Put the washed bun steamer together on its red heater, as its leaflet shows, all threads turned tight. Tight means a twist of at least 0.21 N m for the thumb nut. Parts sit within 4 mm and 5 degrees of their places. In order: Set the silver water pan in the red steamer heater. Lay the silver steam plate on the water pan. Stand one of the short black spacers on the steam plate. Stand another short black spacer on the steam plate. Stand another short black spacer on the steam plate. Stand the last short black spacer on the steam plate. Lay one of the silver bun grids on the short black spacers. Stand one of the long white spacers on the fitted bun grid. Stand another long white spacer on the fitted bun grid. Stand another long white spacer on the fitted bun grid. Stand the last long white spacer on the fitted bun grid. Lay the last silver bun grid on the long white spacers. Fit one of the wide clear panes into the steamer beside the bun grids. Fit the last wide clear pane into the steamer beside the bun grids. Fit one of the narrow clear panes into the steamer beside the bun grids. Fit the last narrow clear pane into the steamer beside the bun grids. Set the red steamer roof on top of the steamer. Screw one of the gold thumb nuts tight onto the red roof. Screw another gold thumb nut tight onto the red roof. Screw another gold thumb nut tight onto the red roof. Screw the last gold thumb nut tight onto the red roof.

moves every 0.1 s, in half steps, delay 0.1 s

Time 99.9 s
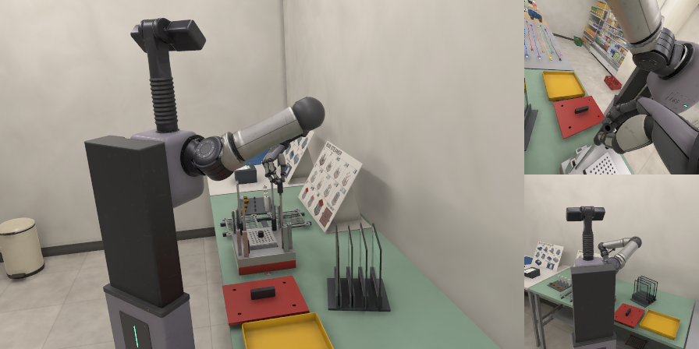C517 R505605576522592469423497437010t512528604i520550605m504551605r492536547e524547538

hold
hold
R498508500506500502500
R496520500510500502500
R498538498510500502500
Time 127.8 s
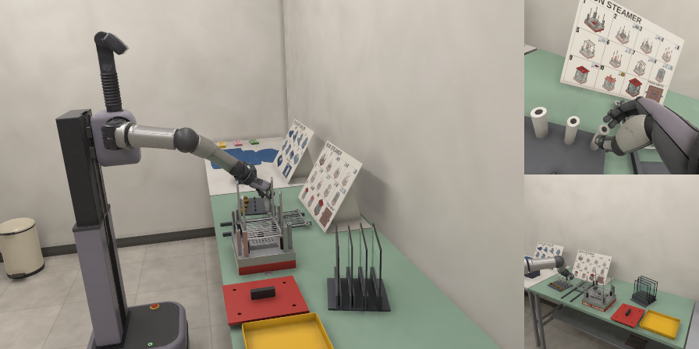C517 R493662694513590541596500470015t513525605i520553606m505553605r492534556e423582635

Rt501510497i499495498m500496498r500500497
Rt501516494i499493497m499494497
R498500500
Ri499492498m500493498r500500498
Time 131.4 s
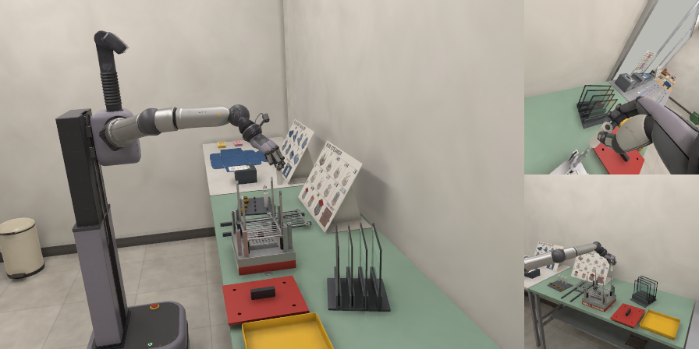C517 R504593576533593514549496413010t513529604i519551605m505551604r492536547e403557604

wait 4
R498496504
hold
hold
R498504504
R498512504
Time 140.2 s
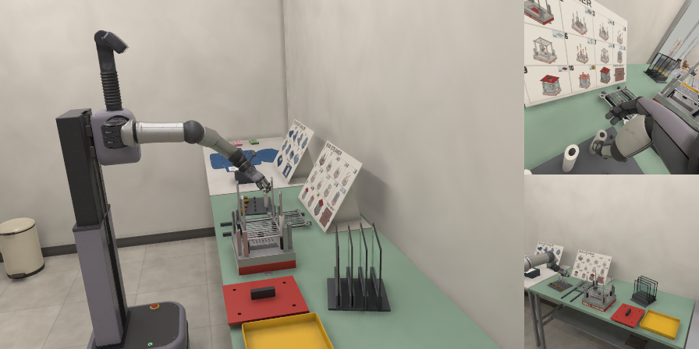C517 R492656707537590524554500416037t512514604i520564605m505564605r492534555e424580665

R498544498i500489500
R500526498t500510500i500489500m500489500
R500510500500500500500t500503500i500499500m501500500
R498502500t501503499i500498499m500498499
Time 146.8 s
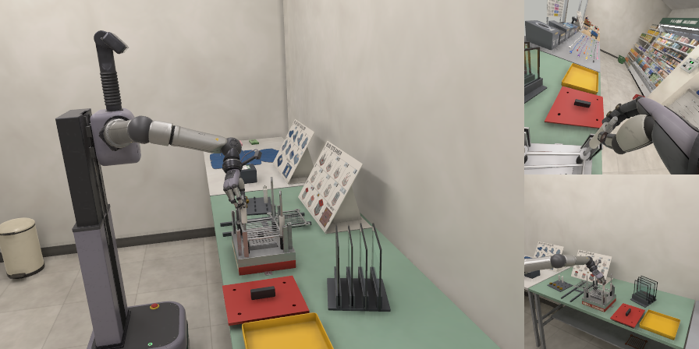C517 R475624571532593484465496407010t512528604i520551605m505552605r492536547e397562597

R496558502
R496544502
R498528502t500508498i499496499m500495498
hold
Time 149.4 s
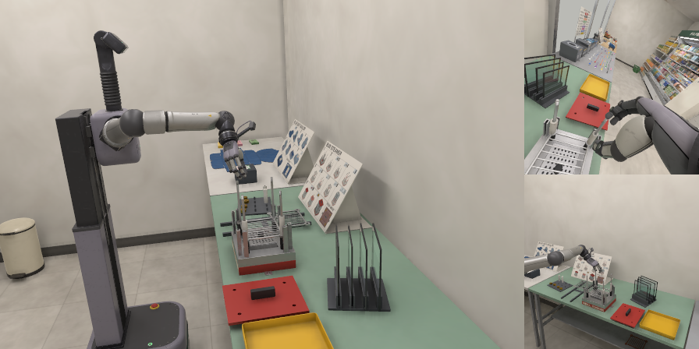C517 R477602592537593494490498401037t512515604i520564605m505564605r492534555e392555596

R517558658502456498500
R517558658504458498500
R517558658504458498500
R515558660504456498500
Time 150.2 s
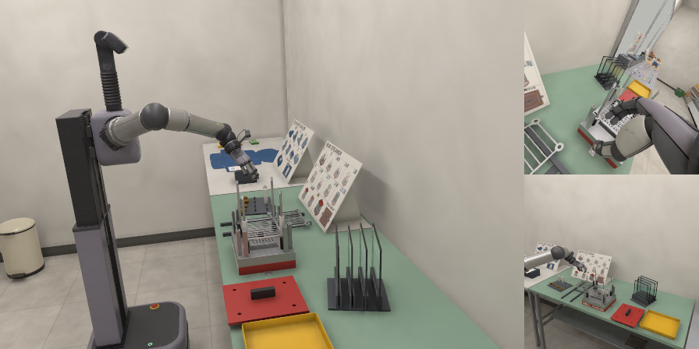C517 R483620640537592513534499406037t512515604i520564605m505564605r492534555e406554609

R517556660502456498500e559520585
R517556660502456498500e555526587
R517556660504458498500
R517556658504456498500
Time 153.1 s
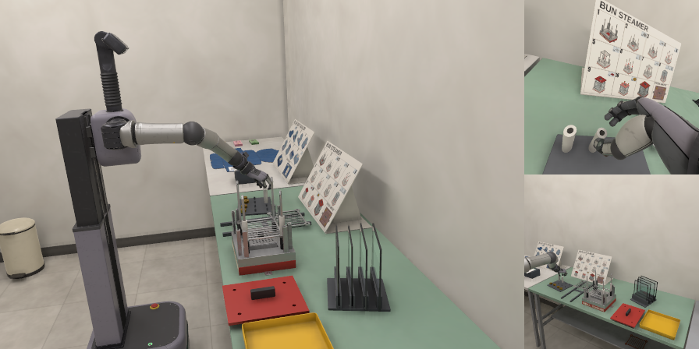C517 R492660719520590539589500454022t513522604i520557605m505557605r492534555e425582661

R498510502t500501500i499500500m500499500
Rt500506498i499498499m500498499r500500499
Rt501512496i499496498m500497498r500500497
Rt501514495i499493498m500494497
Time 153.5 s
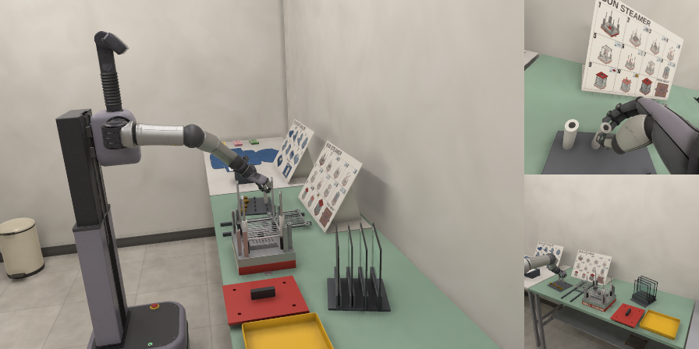C517 R491662719520590539589500454013t513527604i520553605m505552605r492534555e425583661

Rt501513496i499492498m500493498
R498494500i499492498m500493497r500500498
R498470500r500500498
R498440500r500500498
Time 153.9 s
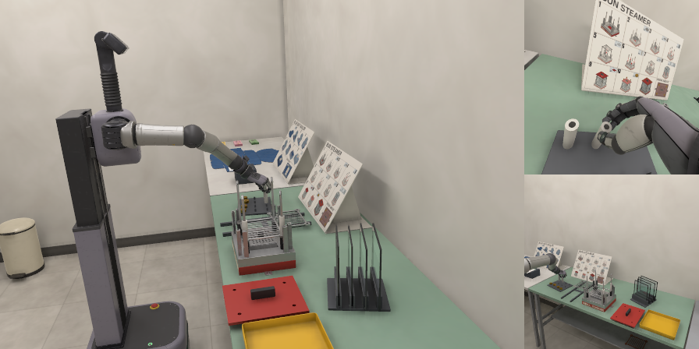C517 R491662719520590539589500454011t513528604i520552605m506551605r492534551e425582661

R498400494500496500500m499493497r500500498
R494370482500492500500e503414440
R489360454498482500500r500500498e497402410
R483360428498474500500
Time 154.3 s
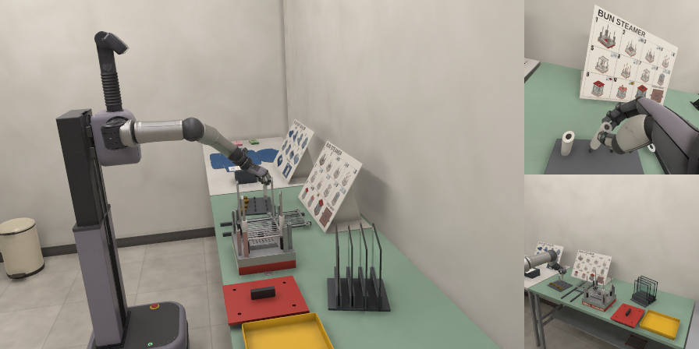C517 R491647718519590539590500456010t513528604i520551605m505551604r492534549e425570653

R480366408498466500500
R476368400498464500500r500501499
R476370398498462500500
R474370398498462500500
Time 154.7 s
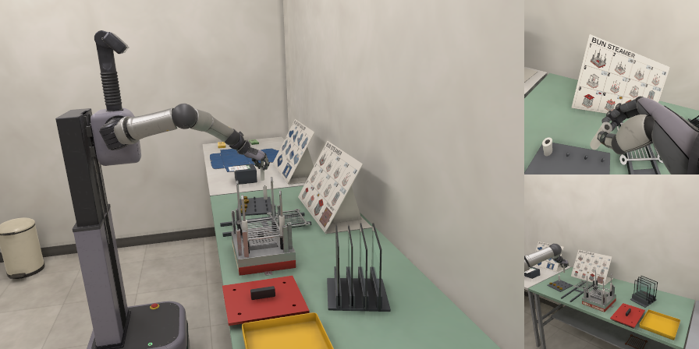C517 R489626703513590541596499472010t513528604i520551605m505551604r492535548e420555633

R474372396498460500500e426452379
R474374394498460500500r499501499e424476383
R474384386498456498500
R474396378496454498500
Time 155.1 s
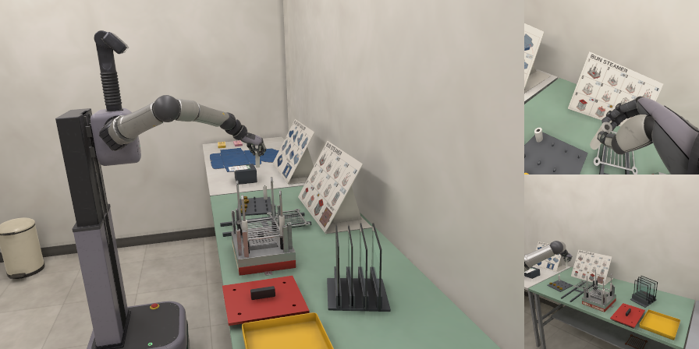C517 R485606686504591541600499492010t513528604i520551605m505551604r491536547e408549614

R472414368496450498500
R468432359496448498500
R466454353498444498500
R465474347498444496500
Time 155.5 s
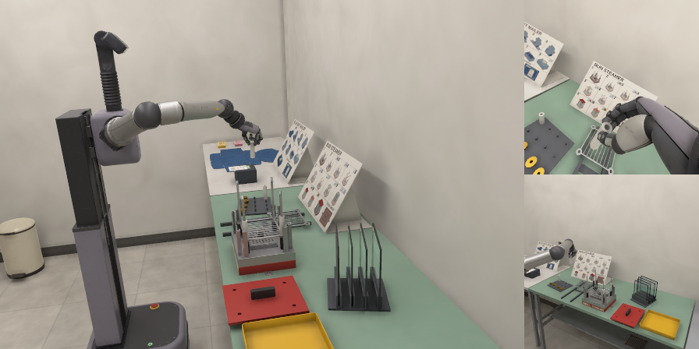C517 R481594668496592540599498515010t513528604i520551605m505551604r491536547e399553602

R465488343498442496500
R465494343498444496500
R465496343498444496500
R465496343498444496500
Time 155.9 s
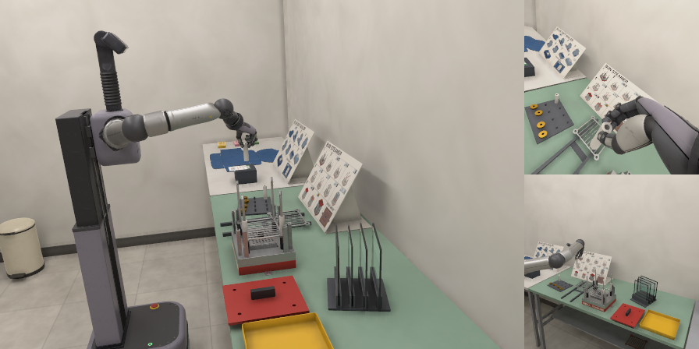C517 R476591642485592536590497543010t513528604i520551605m505551604r491536547e392561593

R465498347498444496500e514510508
R468500357496448496500e530506518
R474510394498460496500
R483518434498474498500
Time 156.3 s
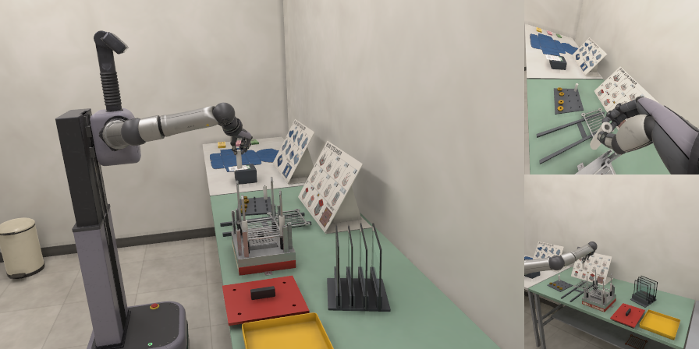C517 R470591614477593529571496570010t513528604i520551605m505551604r491536547e393563594

R492518472
R496512490
hold
R498500502498500500500
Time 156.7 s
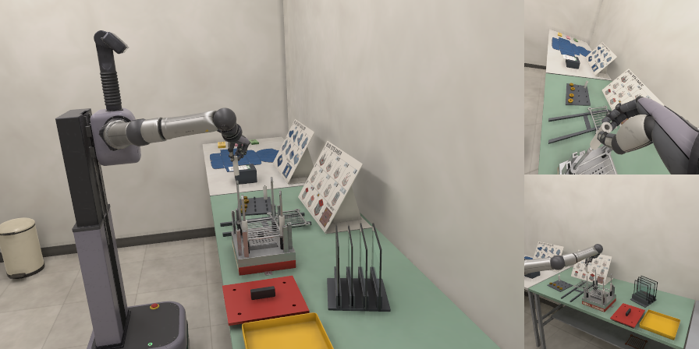C517 R469593608475593527565496575010t513528604i520551605m505551604r491536547e395564595

hold
R498498502
hold
hold
hold
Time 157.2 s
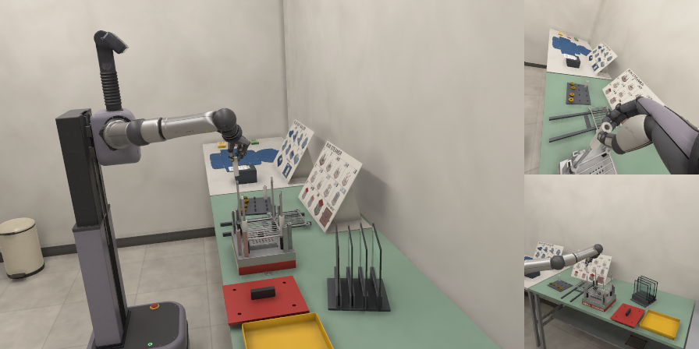C517 R469594608475593526566496575010t513528604i520551605m505551604r491536547e395564595

hold
R498498504
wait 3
R500506502502500502500
R502514502504500504500
R502520502504500504500
R502520502504500504500
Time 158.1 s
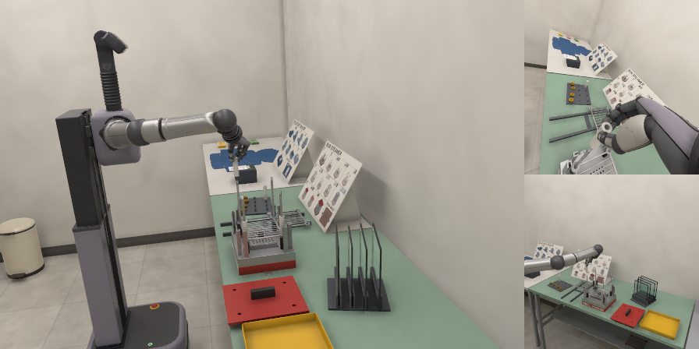C517 R469595608474593527566496575010t513528604i520551605m505551604r491536547e396564596

R500520500
R500518500502500502500
R498518502
R498518502
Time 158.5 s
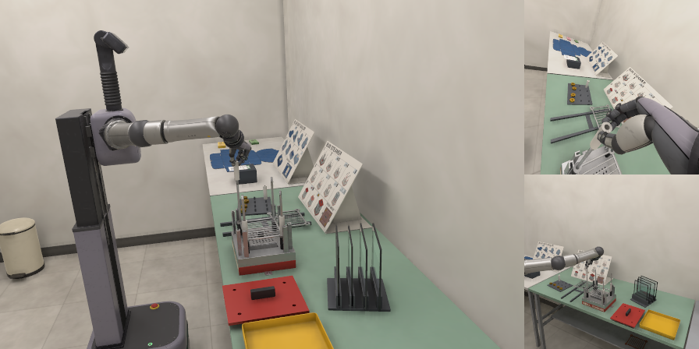C517 R469598608473592529566496575010t513528604i520551605m505551604r491536547e397565596

hold
hold
hold
hold
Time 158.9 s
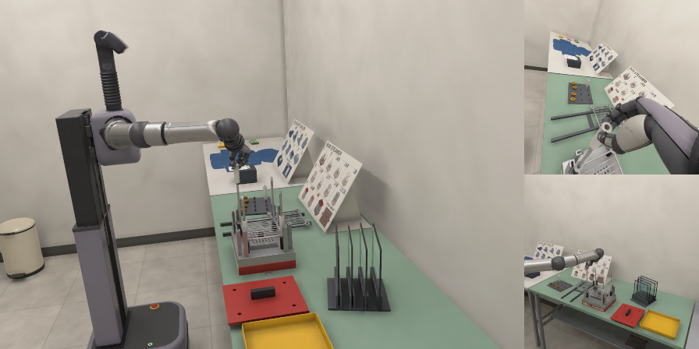C517 R469600608473592529566496575010t513528604i520551605m505551604r491536547e397566596

hold
R498510502498500498500
R498524502496500496500
R498546502496500496500i498492497m500494498
R498566502496500496500
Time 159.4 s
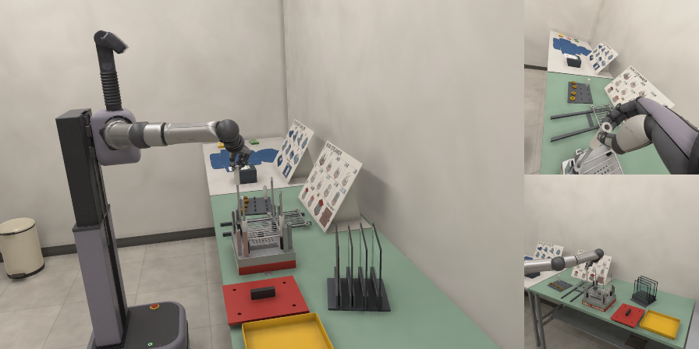C517 R469602608473592528566496575010t513528604i520551605m505551604r491536547e396566595

R500588504
R500604502498500498500
R498614502
R498614502
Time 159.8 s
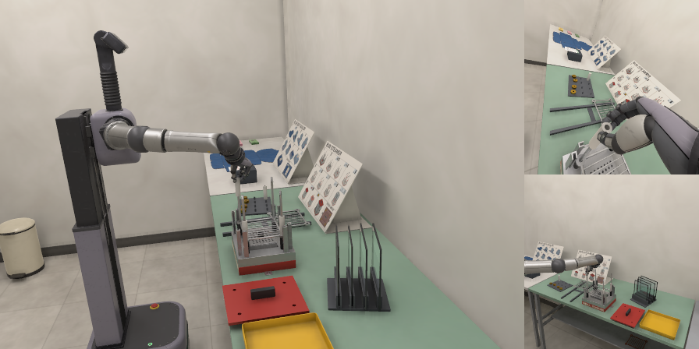C517 R469617608475593526565496575010t513528604i520551605m505551605r491536547e396571595

R498600502
R498580502
R498560502
R498544502
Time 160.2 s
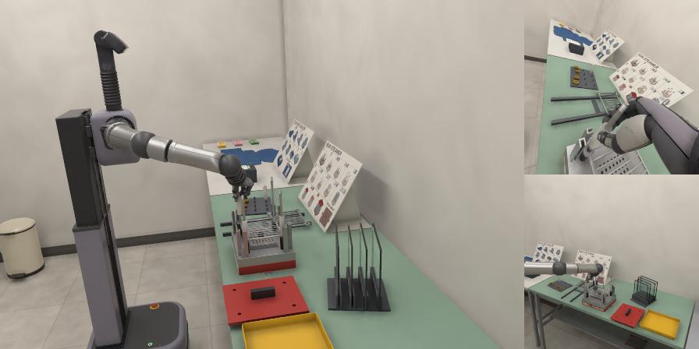C517 R469631608475593526565496576010t513528604i520551605m505551605r491536547e398575596

R498528502
hold
hold
hold
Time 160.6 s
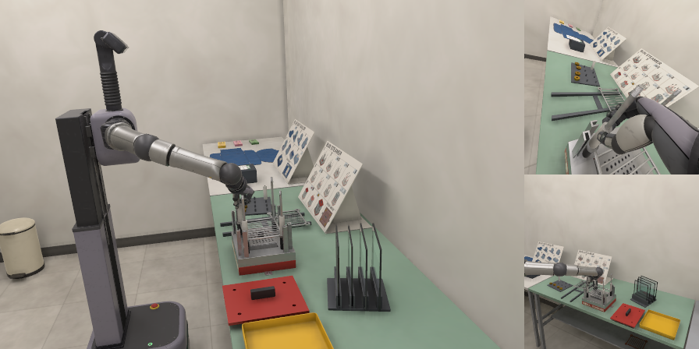C517 R469637608475593527566496575010t513528604i520551605m505551605r491536547e399577597

hold
Rt500510497i499495498m500496498
R500500502t500503499i500498499m500499499
Rt500499500i500501500m500501500
R500496502t500498500i500502500m500502500
R498472502t500497500i500503500m500504500
R498440502t500496500i500504500m500505500
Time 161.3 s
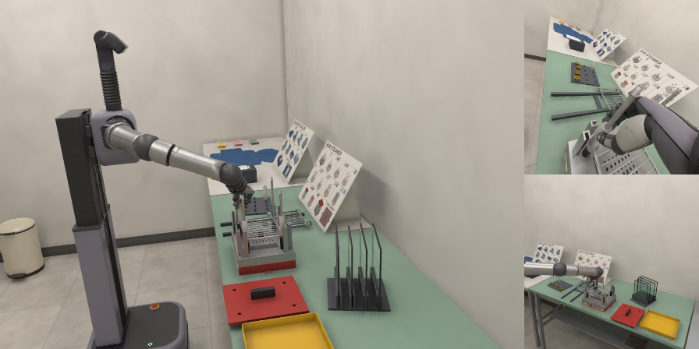C517 R469637608475593526566496575013t513526604i520553605m505552605r491536547e399577597

R498396502500502500500t500489500i500510500m500511500r500499504
R498364504500504500500m500510501e472464482
R498346514500508500500r500500505
R500346530500514500500i500503500r501499505
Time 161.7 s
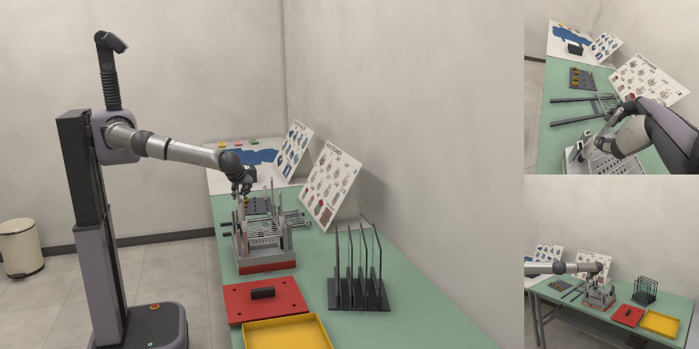C517 R469621608475593527566496575033t513517604i520562605m505563605r491535550e395571594

R509372566500522502500t500498501
R516408606500530502500r500499503
R522446638502536502500
R525474656502540502500r500500501
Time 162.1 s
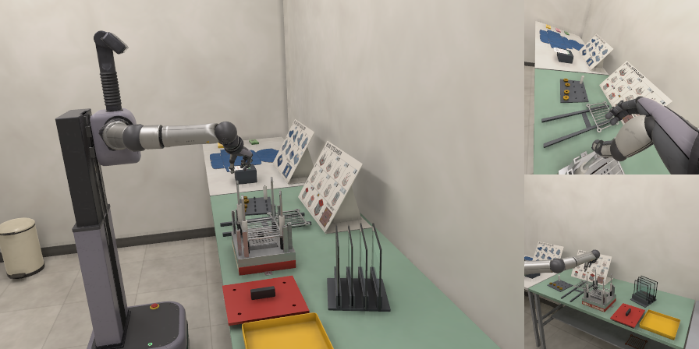C517 R471602619478593529575497566038t513514605i520564605m505564605r492534554e391566592

R525490664504542502500
R525496666504542502500
R525498668504542502500e532472527
R525498668504542502500
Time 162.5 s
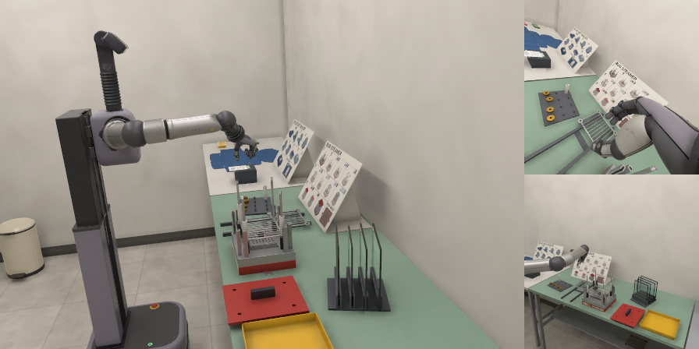C517 R475600641483593534587498550038t513514605i520564605m505564605r492534555e392564593

R525506666504542502500
R527516666504542502500
R525532662504542500500e567444589
R525548656504540500500
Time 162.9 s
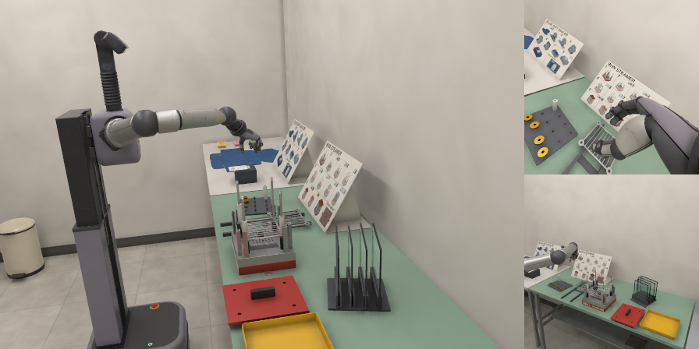C517 R481602671491592538597499526038t513514605i520564605m505564605r492534555e403554605

R522568648504540500500
R520584640504538500500e570480627
R518598632504536500500
R518608626506534500500
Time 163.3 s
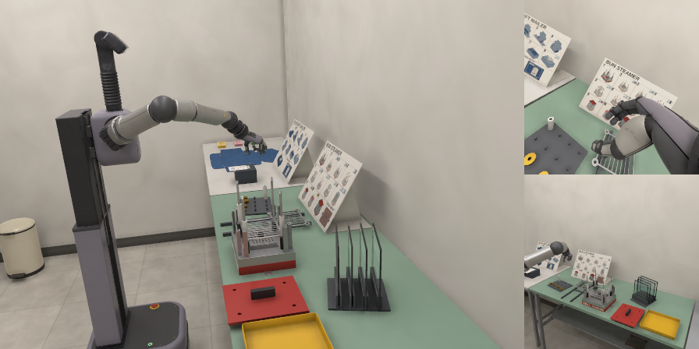C517 R485613694499592540600499505038t513514605i520564605m505564605r492534555e415549625

R518612622506532500500
R518614622504532500500
R518614622504534500500
R518614620504534498500
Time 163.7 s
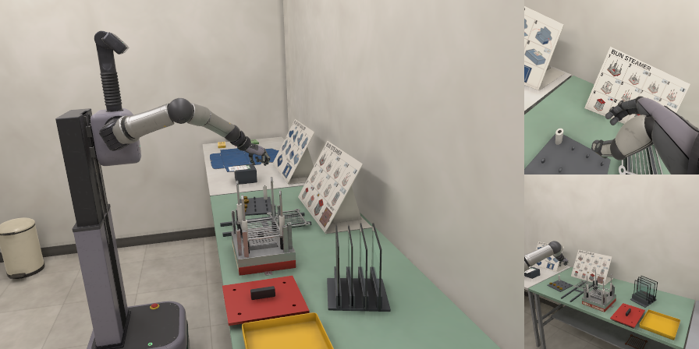C517 R488631713505591542599500488038t513514605i520564605m505564605r492534555e423559646

R514608604504530498500
R511600584504524498500
R507588556502516500500
R502574530
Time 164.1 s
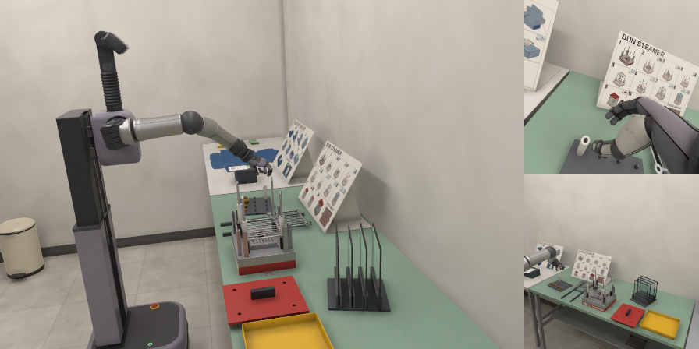C517 R491646728511590542597500474038t513514605i520564605m505564605r492534555e425571661

R500548512500506500500
hold
R498508500
R498502500500500498500
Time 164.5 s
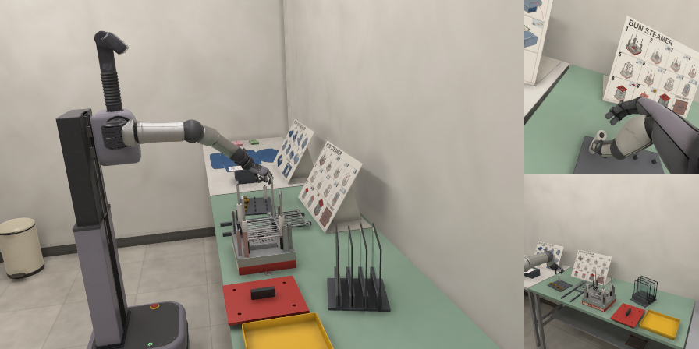C517 R491656732513590542595500470038t513514605i520564605m505564605r492534555e424580668

hold
hold
hold
hold
